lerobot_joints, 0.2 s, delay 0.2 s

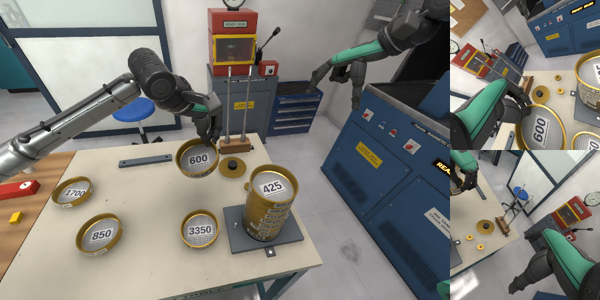R joints 56 62 -16 96 80 -92 -10, 514 -367 1108, -1 -1 -100, 87 49 -1, 96, tips 15 -12 123, 24 105 124, 6 106 125, -10 40 66, -21 39 60. L joints 77 25 -63 103 60 -76 25, 496 -50 1021, 0 -2 -100, -71 71 -2, 0, tips 15 -40 124, 24 -53 125, 6 -53 125, -10 -42 56, -22 -42 51. Torso joints 262. Base. Camera 132 -16 1321, 72 -15 -67, -18 -98 2
{"right_j1.pos": 56.4, "right_j2.pos": 62.5, "right_j3.pos": -16.4, "right_j4.pos": 95.9, "right_j5.pos": 80.5, "right_j6.pos": -91.7, "right_j7.pos": -10.2, "right_grip.pos": 100, "right_thumb_x.pos": 15.0, "right_thumb_y.pos": -12.3, "right_thumb_z.pos": 123.0, "right_index_x.pos": 23.7, "right_index_y.pos": 105.4, "right_index_z.pos": 124.3, "right_middle_x.pos": 6.1, "right_middle_y.pos": 106.3, "right_middle_z.pos": 125.3, "right_ring_x.pos": -9.7, "right_ring_y.pos": 40.5, "right_ring_z.pos": 66.2, "right_little_x.pos": -21.2, "right_little_y.pos": 39.2, "right_little_z.pos": 60.0, "left_j1.pos": 76.9, "left_j2.pos": 25.3, "left_j3.pos": -63.4, "left_j4.pos": 103.2, "left_j5.pos": 60.5, "left_j6.pos": -76.3, "left_j7.pos": 25.3, "left_grip.pos": 0, "left_thumb_x.pos": 14.8, "left_thumb_y.pos": -40.5, "left_thumb_z.pos": 124.1, "left_index_x.pos": 23.5, "left_index_y.pos": -52.6, "left_index_z.pos": 125.1, "left_middle_x.pos": 5.6, "left_middle_y.pos": -52.8, "left_middle_z.pos": 124.5, "left_ring_x.pos": -10.1, "left_ring_y.pos": -42.4, "left_ring_z.pos": 56.0, "left_little_x.pos": -21.8, "left_little_y.pos": -41.7, "left_little_z.pos": 51.1, "t1.pos": 261.9, "forward.pos": 0.0, "left.pos": 0.0, "turn_left.pos": 0.0}

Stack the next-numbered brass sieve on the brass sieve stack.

{"right_j1.pos": 56.3, "right_j2.pos": 62.5, "right_j3.pos": -16.3, "right_j4.pos": 96.0, "right_j5.pos": 80.5, "right_j6.pos": -91.6, "right_j7.pos": -10.2, "right_grip.pos": 100, "right_thumb_x.pos": 14.9, "right_thumb_y.pos": -12.0, "right_thumb_z.pos": 123.1, "right_index_x.pos": 23.8, "right_index_y.pos": 105.4, "right_index_z.pos": 124.3, "right_middle_x.pos": 5.4, "right_middle_y.pos": 106.3, "right_middle_z.pos": 125.3, "right_ring_x.pos": -9.7, "right_ring_y.pos": 40.6, "right_ring_z.pos": 66.1, "right_little_x.pos": -20.9, "right_little_y.pos": 38.3, "right_little_z.pos": 60.6, "left_j1.pos": 82.8, "left_j2.pos": 13.0, "left_j3.pos": -64.2, "left_j4.pos": 102.4, "left_j5.pos": 58.7, "left_j6.pos": -83.8, "left_j7.pos": 35.8, "left_grip.pos": 0, "left_thumb_x.pos": 16.1, "left_thumb_y.pos": -56.8, "left_thumb_z.pos": 117.9, "left_index_x.pos": 21.9, "left_index_y.pos": -45.6, "left_index_z.pos": 122.3, "left_middle_x.pos": 5.3, "left_middle_y.pos": -46.4, "left_middle_z.pos": 121.3, "left_ring_x.pos": -10.6, "left_ring_y.pos": -41.9, "left_ring_z.pos": 56.5, "left_little_x.pos": -21.4, "left_little_y.pos": -41.7, "left_little_z.pos": 51.1, "t1.pos": 262.0, "forward.pos": 0.0, "left.pos": 0.1, "turn_left.pos": 0.0}
